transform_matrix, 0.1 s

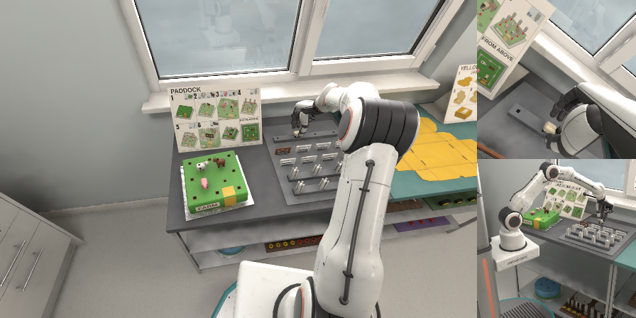R 818 -16 78, 0 0 -100, 96 29 0, 39, tips 22 36 177, 34 95 179, 9 97 178, -14 57 94, -30 55 85. Base. Camera 19 167 744, 64 9 -76, 14 -99 0
matrix: -0.286 0.958 -0.002 0.818 0.958 0.286 -0.001 -0.016 0.000 -0.002 -1.000 0.078; gripper: 0.039; thumb: 0.022 0.036 0.177; index: 0.034 0.095 0.179; middle: 0.009 0.097 0.178; ring: -0.014 0.057 0.094; little: -0.030 0.055 0.085
base: 0.000 0.000 0.000

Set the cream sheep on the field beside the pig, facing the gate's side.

matrix: -0.295 0.956 0.006 0.819 0.956 0.295 0.000 -0.016 -0.002 0.006 -1.000 0.063; gripper: 0.030; thumb: 0.022 0.040 0.177; index: 0.034 0.088 0.178; middle: 0.009 0.092 0.178; little: -0.031 0.056 0.084
